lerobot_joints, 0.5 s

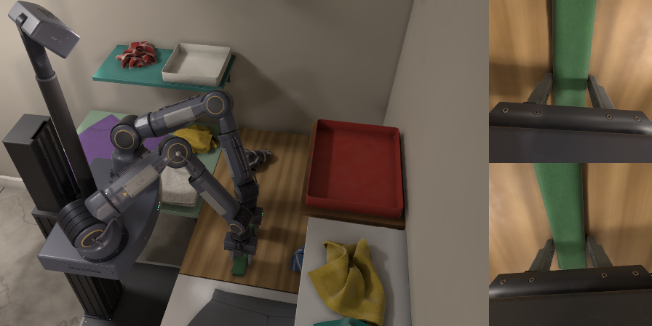R joints -48 88 -50 84 -124 -42 80, 490 -19 765, 0 0 -100, 100 -6 0, 52. L joints 4 67 13 91 -58 38 -40, 491 113 766, 0 0 -100, -100 6 0, 56. Torso joints 569. Base. Camera 681 -927 2154, -13 70 -70, 99 16 -2
{"right_j1.pos": -48.4, "right_j2.pos": 87.5, "right_j3.pos": -49.6, "right_j4.pos": 83.9, "right_j5.pos": -124.3, "right_j6.pos": -42.4, "right_j7.pos": 80.0, "right_grip.pos": 48, "left_j1.pos": 3.8, "left_j2.pos": 67.4, "left_j3.pos": 12.7, "left_j4.pos": 90.9, "left_j5.pos": -58.4, "left_j6.pos": 38.3, "left_j7.pos": -40.1, "left_grip.pos": 51, "t1.pos": 569.0, "forward.pos": 0.0, "left.pos": 0.0, "turn_left.pos": 0.0}

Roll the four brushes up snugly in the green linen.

{"right_j1.pos": -48.3, "right_j2.pos": 87.4, "right_j3.pos": -49.5, "right_j4.pos": 84.1, "right_j5.pos": -124.2, "right_j6.pos": -42.3, "right_j7.pos": 79.7, "right_grip.pos": 42, "left_j1.pos": 3.9, "left_j2.pos": 67.4, "left_j3.pos": 12.7, "left_j4.pos": 90.9, "left_j5.pos": -58.3, "left_j6.pos": 38.4, "left_j7.pos": -40.2, "left_grip.pos": 44, "t1.pos": 569.0, "forward.pos": 0.0, "left.pos": 0.0, "turn_left.pos": 0.0}
